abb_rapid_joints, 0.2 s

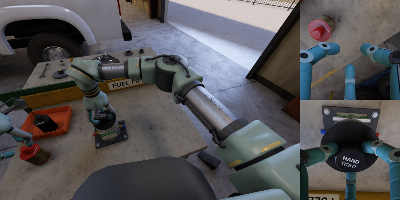R joints 92 -11 -93 73 -120 105 156, 459 157 162, 0 0 -100, 27 96 0, 46, tips 0 -30 146, 28 13 146, -26 18 146. L joints 100 82 -88 129 -124 123 -84, 331 396 225, 0 0 -100, 2 -100 0, 39, tips 0 27 146, 24 -14 146, -24 -14 146. Torso joints 396. Base. Camera 105 -8 611, 69 -10 -72, -15 -99 0
T_ROB_R: MoveAbsJ [92.3,-10.8,-93.3,72.6,-119.9,105.2,155.9], vmax, fine, tool0;
T_ROB_R: g_MoveTo 45.5;
T_ROB_R: Set_thumb [0.0,-30.4,145.8];
T_ROB_R: Set_index [27.6,12.8,146.2];
T_ROB_R: Set_middle [-26.1,17.6,146.4];
T_ROB_L: MoveAbsJ [100.4,82.1,-87.6,128.6,-123.6,122.6,-83.9], vmax, fine, tool0;
T_ROB_L: g_MoveTo 38.8;
T_ROB_L: Set_thumb [0.0,27.3,146.1];
T_ROB_L: Set_index [23.6,-13.7,146.3];
T_ROB_L: Set_middle [-24.0,-13.8,146.3];
Set_torso [395.5];
Set_base [0.0,0.0,0.0];

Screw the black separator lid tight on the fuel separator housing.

T_ROB_R: MoveAbsJ [92.5,-10.9,-93.4,72.2,-119.8,105.3,155.5], vmax, fine, tool0;
T_ROB_R: g_MoveTo 50.4;
T_ROB_R: Set_thumb [0.0,-33.4,145.8];
T_ROB_R: Set_index [28.6,14.8,146.2];
T_ROB_R: Set_middle [-30.1,18.6,146.4];
T_ROB_L: g_MoveTo 39.1;
T_ROB_L: Set_thumb [0.0,27.4,146.1];
T_ROB_L: Set_index [23.2,-13.7,146.3];
T_ROB_L: Set_middle [-24.1,-13.9,146.2];
Set_base [0.1,-0.1,0.0];
